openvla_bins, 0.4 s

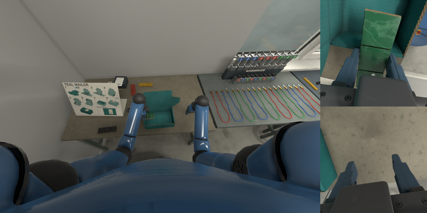R 245 49 842, -2 36 93, 100 -8 5, 64. L -125 73 825, 0 53 85, 11 85 -52, 49. Base. Camera 858, 0 -53 -85

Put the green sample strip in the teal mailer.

128 128 128 128 128 128 174 199 121 133 128 128 130 106 128 128 128
